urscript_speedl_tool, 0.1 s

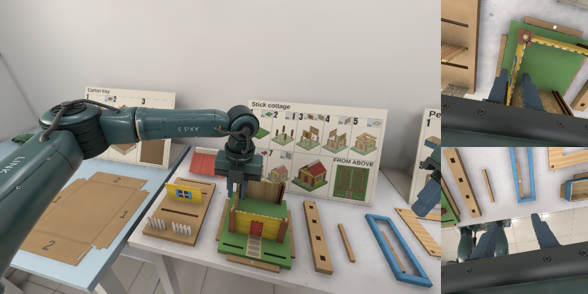R 386 263 210, 0 100 0, 98 0 -18, 55. L 44 369 352, 0 100 0, 97 0 -23, 24. Base. Camera 463, 0 53 85, 100 0 0

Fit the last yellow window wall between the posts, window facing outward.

speedl(in_tool([0.000, 0.000, 0.000, 0.00, 0.00, 0.00]), a=5) # right
rq_move(129) # right
speedl(in_tool([0.000, 0.000, -0.064, 0.00, 0.00, 0.00]), a=5) # left
rq_move(200) # left
set_base([0.000, 0.000, 0.00])
